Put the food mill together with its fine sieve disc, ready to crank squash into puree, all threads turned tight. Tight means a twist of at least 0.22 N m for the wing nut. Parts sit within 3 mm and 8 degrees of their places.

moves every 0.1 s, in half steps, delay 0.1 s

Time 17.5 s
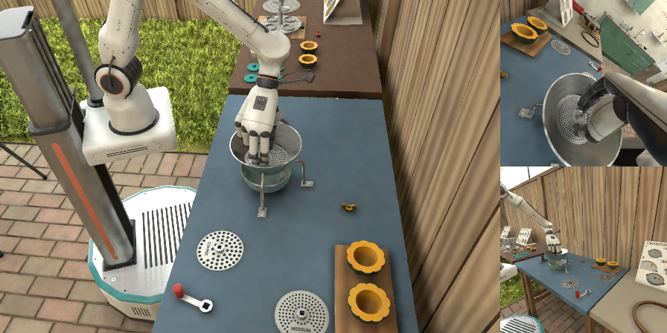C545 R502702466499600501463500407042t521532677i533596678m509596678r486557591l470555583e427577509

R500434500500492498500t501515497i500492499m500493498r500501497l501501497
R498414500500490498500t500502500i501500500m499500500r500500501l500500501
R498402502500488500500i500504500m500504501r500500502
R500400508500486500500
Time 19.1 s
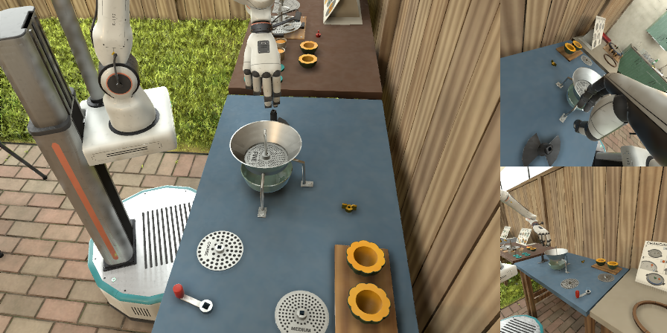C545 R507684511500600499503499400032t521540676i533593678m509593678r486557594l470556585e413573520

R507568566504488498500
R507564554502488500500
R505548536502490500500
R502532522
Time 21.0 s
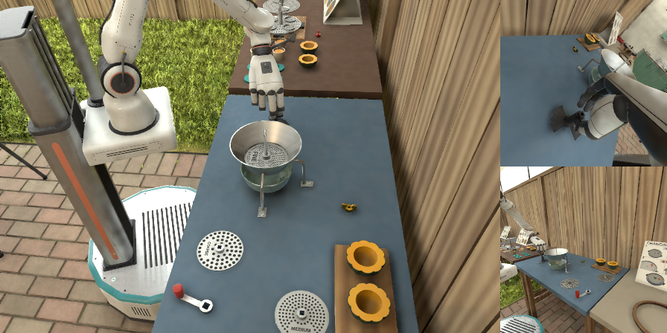C545 R509712529500600500514500401031t521541677i533593678m509592678r486557594l470556585e429580530

R498512498t500505500i500493500m500494500
Rt500505500i500494500m500494500
Rt500505500i500494500m500494500
Rt500499499i500493499m500499499
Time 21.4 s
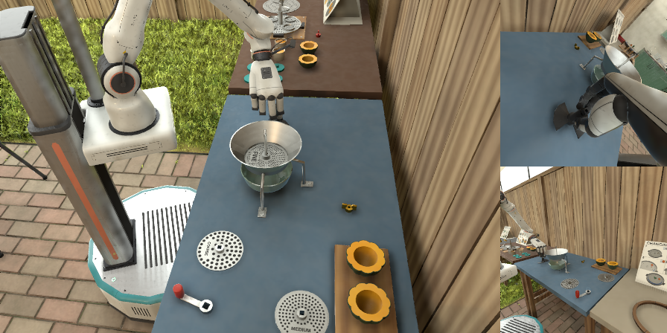C545 R509716529500600500514500401018t522546677i533586679m509585679r486557594l470556585e431581531

Rt500506498i500497499m500496498
Rt501516495i499494497m499492496r500500497l501500497
Rt502522494i498493497m499491496r500500496
Rt502519494r500500496l501501496
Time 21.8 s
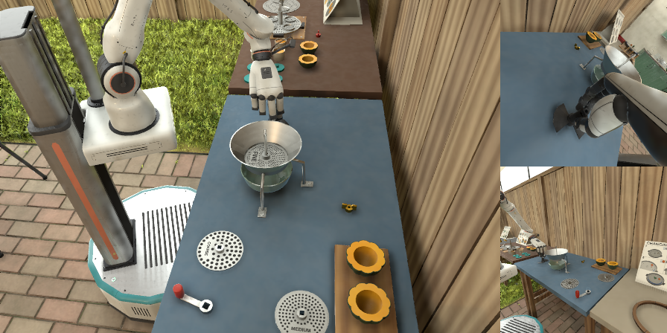C545 R509716529500600500514500401015t521547676i534583678m509583678r486557593l470556584e431581531

Rt502517495i498491497r500500496l501501496
Rr500500496
Rr500501496l500501497
Rr500501496l500501497
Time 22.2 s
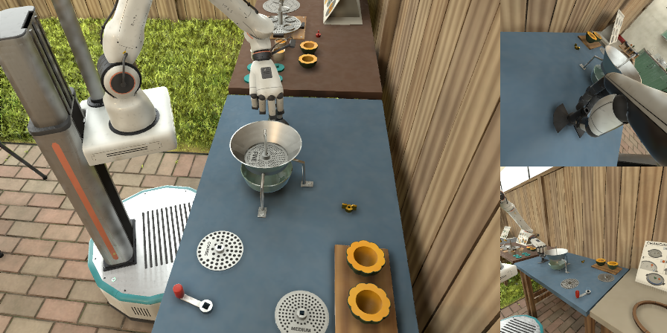C545 R509716529500600500514500401013t521549676i534583678m508582678r486557587l470557579e431581531

R500496498
R500478498500504500500t503517495r499501496l500501497
R498454498500512500500
R498426496500520500500t503518495i498490497m500491497r499501497l500501497
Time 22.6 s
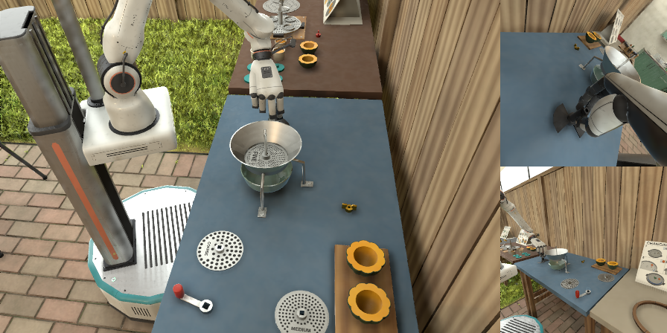C545 R509714529500600500513500401013t521549676i534583678m508582678r486558583l470558575e430580530

R498408490500526500500r500502498l500501498
R496398482500532500500t503520493i498489496m500490495
R495394472500534500500t503523492i498487495m500489494r500502499
R493398460500534502500t503524491i497487495m500488494
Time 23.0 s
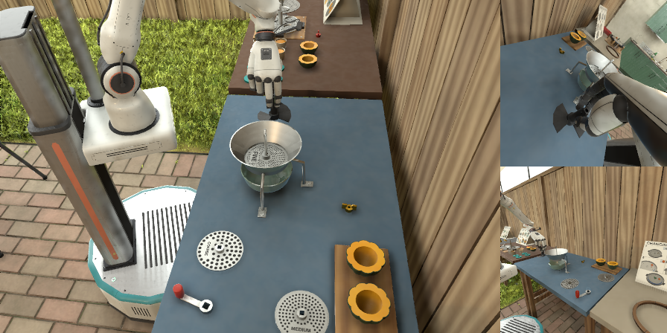C545 R509696527501600500494500400013t521549676i534583678m509582678r486560580l469559573e424577527

R491402446500534502500m499489495
R491408436500532502500t504524492
R489416430500532502500
R488422422500534502500
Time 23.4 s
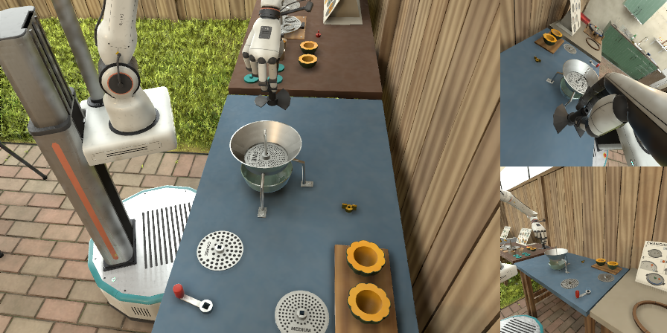C545 R508674516501600501470501405012t521549676i534583678m508582678r486561580l469560572e419575522

R486428414498534502500
R486440406498534502500
R484452400498534502500
R484466394498534502500
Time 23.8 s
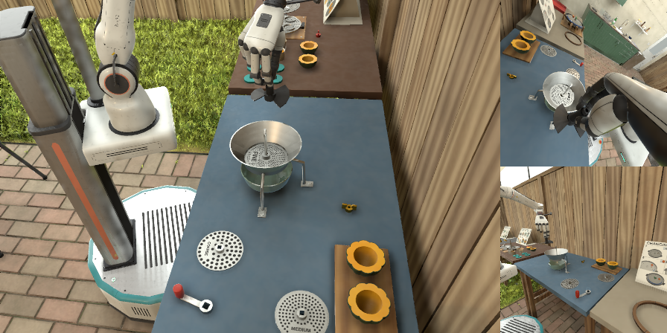C545 R506659499501600502447502415012t521549676i533583678m508582678r486561580l469559572e418574517

R484482392498534502500
R484496398498532502500
R484506410496528502500
R489508434496520500500
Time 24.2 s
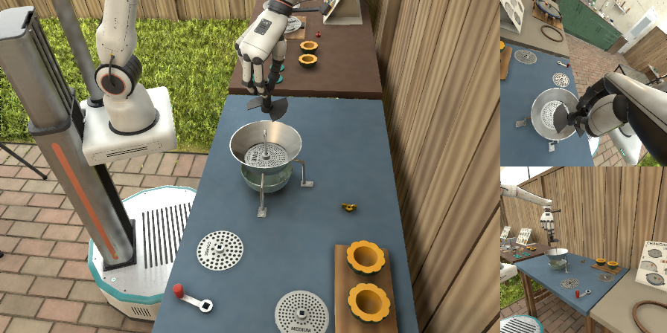C545 R503654476501600502427502431012t521549676i533583678m508582678r486561580l469559572e422575511

R493506456498512500500
R494502478
hold
hold
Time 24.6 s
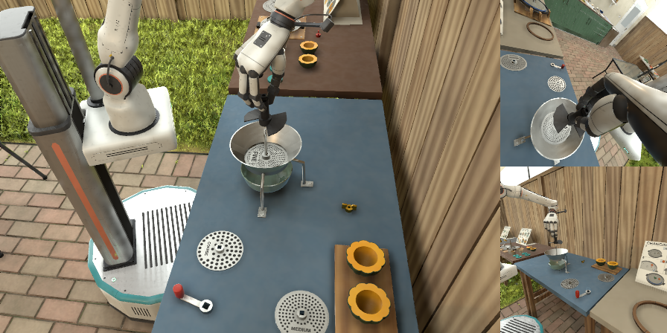C545 R502656465500600501421501439012t521549676i533583678m508582678r486561580l469559572e425576507

R498498502498500500500
hold
hold
hold
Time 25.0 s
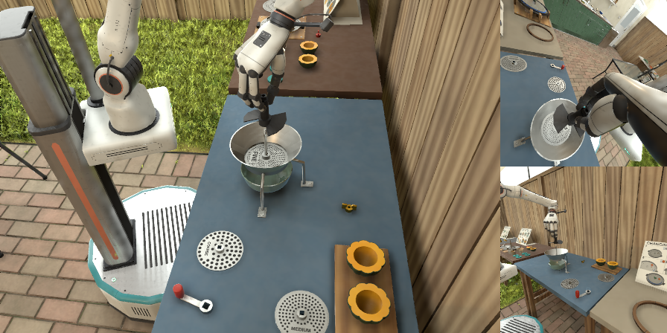C545 R502656466500600500421500439012t521549676i533583678m508582678r486561580l469559572e425576508

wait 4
R500504500500504500500
R500508500500508500500
R500510500498508502500
R498508502498508502500
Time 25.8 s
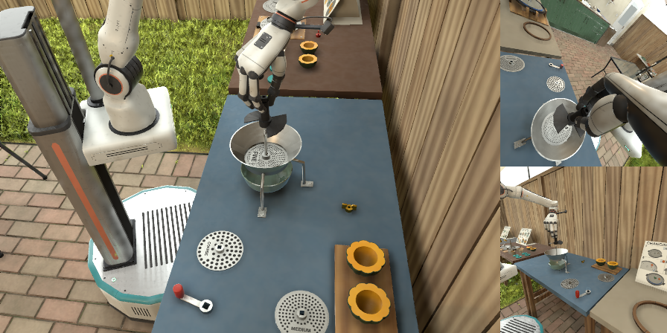C545 R502657466500600500418500442012t521549676i533583678m508582678r486561580l469559572e426577507

R498510502500508502500
R498510502500508502500
R498512500500508502500
R500512500498508500500
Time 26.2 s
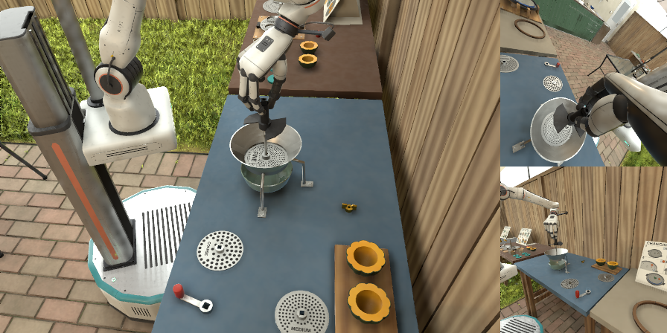C545 R502660466498600499415498447012t521549676i533583678m508582678r486561580l469559572e429578507

R498518500
R498524502500502500500
R498524500
R498520500
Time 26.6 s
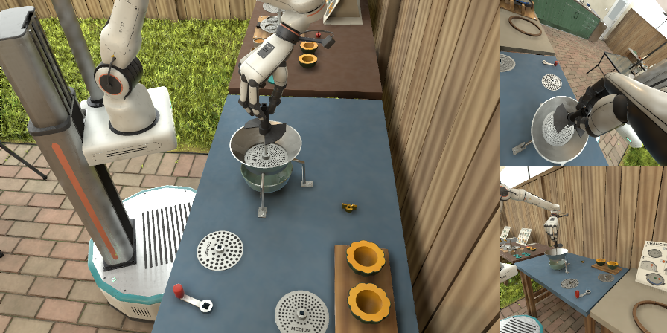C545 R502665466498600499413497450012t521549676i533583678m508582678r486561580l469559572e431579506

R496520500t505524492i497486495m500490496
R498526500
R498540500
R498554500
